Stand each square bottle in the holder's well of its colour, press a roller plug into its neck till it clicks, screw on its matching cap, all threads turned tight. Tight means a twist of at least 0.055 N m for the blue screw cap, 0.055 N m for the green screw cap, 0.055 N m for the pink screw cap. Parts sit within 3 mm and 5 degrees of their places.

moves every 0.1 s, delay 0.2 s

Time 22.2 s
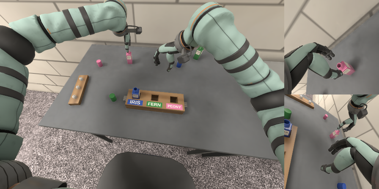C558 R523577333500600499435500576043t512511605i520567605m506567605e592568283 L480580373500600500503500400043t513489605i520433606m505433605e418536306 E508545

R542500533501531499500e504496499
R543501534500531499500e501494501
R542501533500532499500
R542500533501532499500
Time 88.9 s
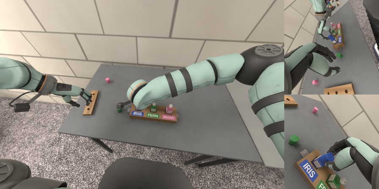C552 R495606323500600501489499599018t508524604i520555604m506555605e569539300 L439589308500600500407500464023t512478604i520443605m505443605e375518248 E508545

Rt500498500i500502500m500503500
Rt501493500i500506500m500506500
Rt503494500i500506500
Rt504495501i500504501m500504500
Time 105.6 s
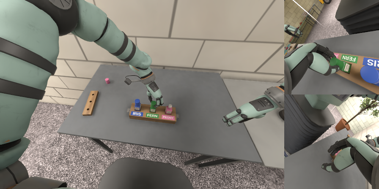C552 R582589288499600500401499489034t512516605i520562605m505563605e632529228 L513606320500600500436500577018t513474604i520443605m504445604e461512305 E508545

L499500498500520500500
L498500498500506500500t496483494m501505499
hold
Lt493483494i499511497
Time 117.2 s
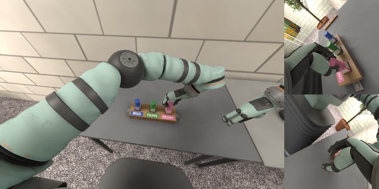C552 R581589288499600500401499489034t512516605i520562605m505563605e632529229 L533606317500600501600500496018t513475604i520445604m504445604e489541301 E508545

L498501499500552501500
L498501499500552500500
L499501499499552500500e474491513
L499500499500552500500
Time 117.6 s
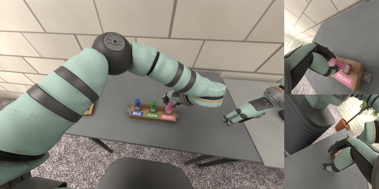C552 R582589288499600500401499489034t512516605i520562605m505563605e632529229 L533606317500600501568501426018t512475604i520445605m505445605e483533304 E508545

L498500499500552500500
L498501499500552500500
L499501499499551500500t502483494i499508498m500510496e458505514
L499500499499552501500
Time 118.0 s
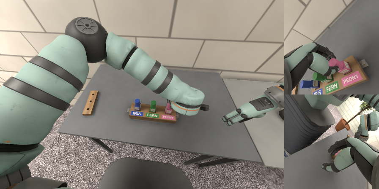C552 R582589288499600500401499489034t512516605i520562605m505563605e632529229 L533606317500600501496501400018t511475604i520445605m505445605e470528309 E508545

L498501500500552500500
L498501499499552500500
L498501498499552500500
L499500499499545499500t502489497i499505499m500506498
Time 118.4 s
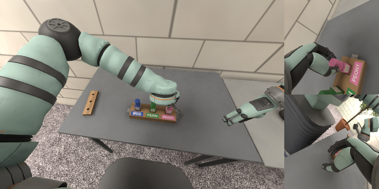C552 R582589288499600500401499489034t512516605i520562605m505563605e632529229 L534606317499600501427500432018t512476604i520445605m506445605e452529314 E508545

L499500500500527499500t500498500i500501500m500501500
L499500500500512499500t500501500i500499500m500499500
Lt499501500i500498500m500498500
L499500499t500501500i500497500m500497500
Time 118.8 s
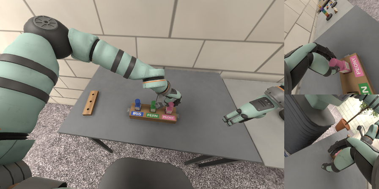C552 R582589288499600500401499489034t512516605i520562605m505563605e632529228 L534606317500600501402500480020t512478604i520445605m506444605e445528314 E508545

Lt500502500i500497500m500497500
Lt500504500i500496500m500496500
Lt500503500i500498500
hold
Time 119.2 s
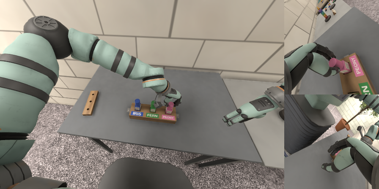C552 R582589288499600500401499489034t512516605i520562605m505563605e632529228 L534606317500600500402500481026t512480604i520441605m506441605e445528314 E508545

L498499498500493500500t500502500i500499500
L498499498500475501500
L499499499500459500500t501502500i500498500m500499500
L500498500501451499500
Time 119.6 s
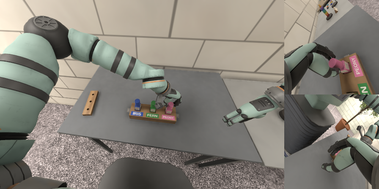C552 R582589288499600500401499489034t512516605i520562605m505563605e632529228 L533606317499600500404499471030t512482604i520440605m506439605e445528314 E508545

L500498499501448499500m500499501
L500497499501446500500
L499498499501446500500
L499498499501446500500e545502487
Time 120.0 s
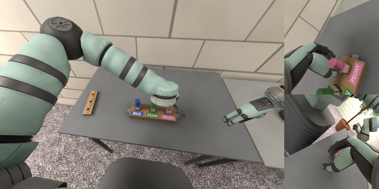C552 R582589288499600500401499489034t512516605i520562605m505563605e632529228 L534606317500600499449499414032t513483604i520438605m506438605e454528313 E508545

L499499499501446501500
L498499499500446501500
L498499498500446500500
L499498498501447500500e530516487
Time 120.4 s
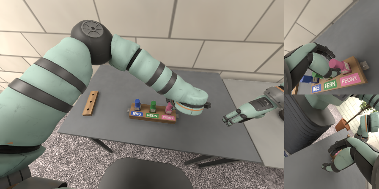C552 R582590288499600500401499489034t512516605i520562605m505563605e632529229 L533607318500600500528500404032t513483604i520438605m506438606e472529308 E508545

L499498498500447500500
L499499499500447500500
L499499499500447500500
L498499499500448500500e513524493
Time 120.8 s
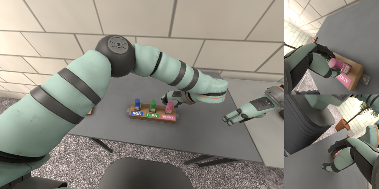C552 R581589288499600500401499489034t512516605i520562605m505563605e632529228 L533606317500600500594500465032t513483604i520438605m506438606e487536301 E508545

L498498499500448500500
L498499499500447500500
L498499499501448500500
L498499499501448500500
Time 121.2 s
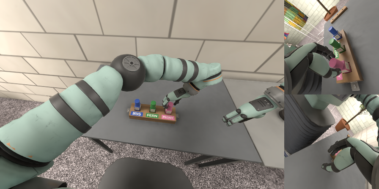C552 R581589288499600500401499489034t512516605i520562605m505563605e632529229 L533606317500600500590500544032t513483604i520438605m506438606e490545300 E508545

L498499499500447499500
L498499499500447499500
L497499499500447500500
L498499499500447500500e455545511
